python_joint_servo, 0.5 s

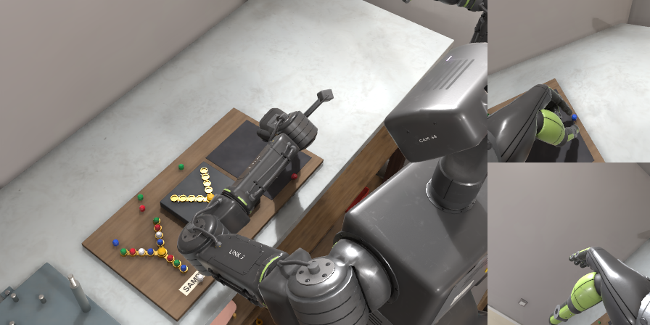R joints 40 36 34 134 -97 85 -86, 369 -257 488, 30 95 6, 95 -30 7, 96, tips 15 -12 123, 21 106 124, 4 106 125, -13 107 122, -28 104 102. L joints 56 6 -74 96 21 -77 91, 478 -142 52, 2 -42 -91, -100 -4 0, 10, tips 15 -29 124, 15 -64 125, 7 -43 74, -9 -40 66, -21 -39 60. Torso joints 384. Camera -157 536 1093, 48 -41 -78, -65 -76 0
right.servo_j([0.703, 0.625, 0.600, 2.332, -1.692, 1.484, -1.499])
right.gripper.move(0.096)
right.move_thumb(0.015, -0.012, 0.123)
right.move_index(0.021, 0.106, 0.124)
right.move_middle(0.004, 0.106, 0.125)
right.move_ring(-0.013, 0.107, 0.122)
right.move_little(-0.028, 0.104, 0.102)
left.servo_j([0.971, 0.102, -1.289, 1.669, 0.366, -1.340, 1.594])
left.gripper.move(0.010)
left.move_thumb(0.015, -0.029, 0.124)
left.move_index(0.015, -0.064, 0.125)
left.move_middle(0.007, -0.043, 0.074)
left.move_ring(-0.009, -0.040, 0.066)
left.move_little(-0.021, -0.039, 0.060)
torso.move(0.384)

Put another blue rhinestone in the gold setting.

left.servo_j([0.938, 0.075, -1.285, 1.625, 0.308, -1.322, 1.657])
left.move_index(0.015, -0.065, 0.125)
left.move_little(-0.021, -0.039, 0.059)
